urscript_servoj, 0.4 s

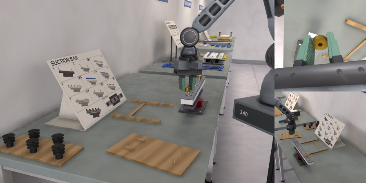R joints 35 10 129 1 40 -111, 339 -193 166, 0 0 -100, 97 -24 0, 27. Torso joints 541. Base. Camera 927 611 416, -41 -87 -27, -91 42 0
servoj([0.6090, 0.1808, 2.2524, 0.0094, 0.7065, -1.9435])
rq_move(181)
set_torso([0.541])
set_base([0.000, 0.000, 0.0000])

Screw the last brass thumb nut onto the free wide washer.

servoj([0.9022, 0.1487, 2.2439, -0.0047, 0.7468, -2.6916])
rq_move(255)
set_base([0.000, 0.000, 0.0005])
